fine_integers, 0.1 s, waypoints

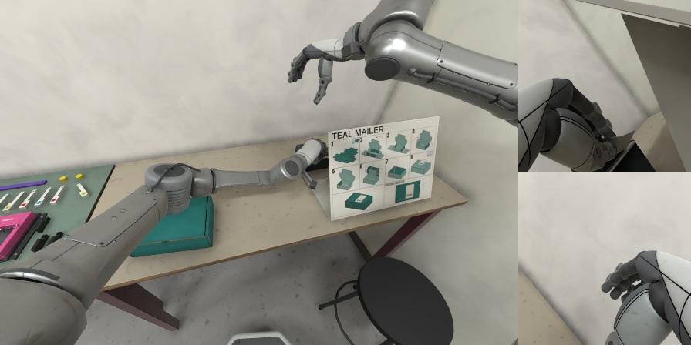R 670 -156 1239, 27 18 -95, 80 51 33, 84, tips 10 1 134, 24 101 135, 7 101 136, -11 102 131. L 713 -278 963, 53 -52 -67, -48 47 -74, 0, tips 18 -47 133, 24 -59 134, 6 -58 135, -11 -56 132. Base. Camera 140 -7 1425, 73 -3 -69, -5 -100 0
67037,-15577,123900,14185,25890,4371,8360,1049,101,13367,2440,10104,13519,678,10059,13566,-1128,10179,13144,71347,-27753,96253,-10098,24115,-10723,0,1803,-4663,13258,2419,-5920,13420,632,-5830,13472,-1137,-5632,13168,0,0,0

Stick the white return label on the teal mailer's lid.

67040,-15590,123915,14073,25950,4363,8400,1094,174,13369,2444,10119,13517,680,10036,13566,-1123,10076,13147,69962,-23828,101228,-10259,24007,-10633,0,1702,-5500,12953,2318,-5430,13220,629,-5453,13278,-1139,-5639,13154,-16,-3,0
